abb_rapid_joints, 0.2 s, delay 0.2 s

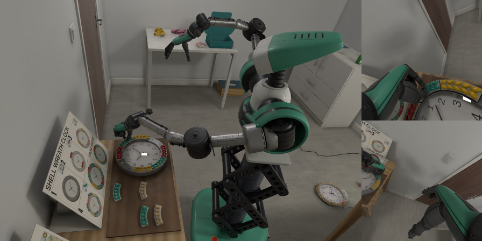R joints 3 115 22 117 101 -66 37, 442 -309 409, 0 0 -100, 100 0 0, 96, tips 15 -12 123, 21 106 124, 4 106 125, -13 107 122, -28 104 102. L joints 74 7 -81 45 67 -45 9, 655 -13 67, -1 1 -100, -85 53 1, 1, tips 15 -35 124, 16 -57 125, 6 -44 74, -10 -40 66, -21 -39 60. Torso joints 316. Base. Camera 369 909 955, 1 -79 -62, -99 -9 10
T_ROB_R: MoveAbsJ [3.3,114.7,22.0,116.7,100.8,-66.2,36.7], vmax, fine, tool0;
T_ROB_R: g_MoveTo 96.0;
T_ROB_R: Set_thumb [14.9,-12.0,123.1];
T_ROB_R: Set_index [21.1,105.6,124.2];
T_ROB_R: Set_middle [3.9,106.3,125.3];
T_ROB_R: Set_ring [-12.6,106.7,121.6];
T_ROB_R: Set_little [-28.2,104.4,102.2];
T_ROB_L: MoveAbsJ [73.9,7.4,-81.5,45.3,67.1,-44.6,8.6], vmax, fine, tool0;
T_ROB_L: g_MoveTo 0.5;
T_ROB_L: Set_thumb [15.4,-34.7,124.2];
T_ROB_L: Set_index [16.0,-56.8,125.2];
T_ROB_L: Set_middle [5.8,-43.7,74.0];
T_ROB_L: Set_ring [-9.8,-40.3,65.7];
T_ROB_L: Set_little [-21.0,-38.7,59.5];
Set_torso [316.4];
Set_base [0.0,0.0,0.0];

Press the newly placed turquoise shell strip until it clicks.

T_ROB_R: MoveAbsJ [3.2,114.7,22.1,116.6,100.9,-66.2,36.7], vmax, fine, tool0;
T_ROB_L: MoveAbsJ [73.2,6.8,-81.4,44.1,67.0,-43.8,8.0], vmax, fine, tool0;
T_ROB_L: g_MoveTo 0.0;
T_ROB_L: Set_thumb [15.4,-38.2,123.4];
T_ROB_L: Set_index [16.6,-53.1,124.2];
T_ROB_L: Set_middle [5.7,-43.7,73.0];
T_ROB_L: Set_ring [-9.8,-40.4,64.7];
T_ROB_L: Set_little [-20.8,-39.2,58.5];
Set_base [-0.1,0.0,0.0];
